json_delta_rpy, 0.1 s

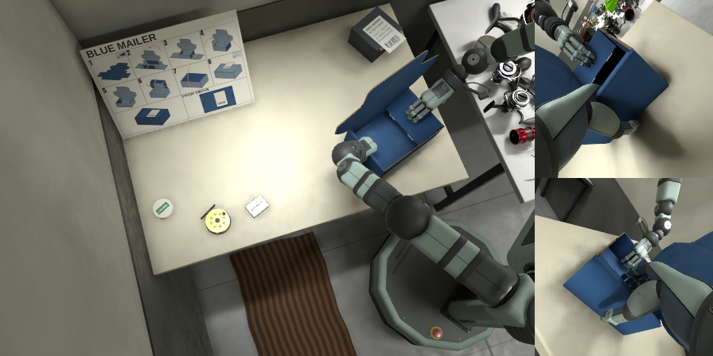R 457 -206 61, 7 23 -97, 30 92 24, 64, tips 12 1 105, 18 78 105, 3 78 105, -11 77 102. L 525 -6 16, 2 0 -100, 24 97 1, 20, tips 13 -23 104, 18 -55 105, 3 -55 105, -10 -56 102. Base. Camera 478 509 1291, 18 -22 -96, -80 -60 -1

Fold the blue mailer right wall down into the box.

{"right": {"position": {"x": -0.2, "y": -1.0, "z": -2.4}, "rotation": {"roll": -0.9, "pitch": 0.2, "yaw": 0.0}, "grip": 0.76}, "left": {"grip": 0.25}}
